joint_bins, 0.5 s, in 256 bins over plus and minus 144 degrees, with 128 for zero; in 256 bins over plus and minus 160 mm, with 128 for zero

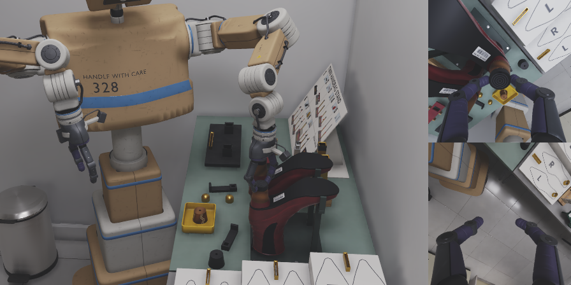R joints 123 27 -106 109 -72 23 158, 386 -169 341, 7 13 -99, 96 26 10, 57, tips 0 -37 146, 0 36 147. L joints 115 25 -127 84 -65 24 -98, 457 278 251, 0 -1 -100, 42 -91 1, 32, tips 0 25 146, 0 -23 146. Torso joints 544. Base. Camera 1560 -250 1106, -81 29 -51, 33 94 1

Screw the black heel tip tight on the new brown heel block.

128 128 128 128 128 128 128 114 128 128 128 128 128 128 129 127 125 128 130 129 80 35 128 128 128 128 128 128 129 128 128 128
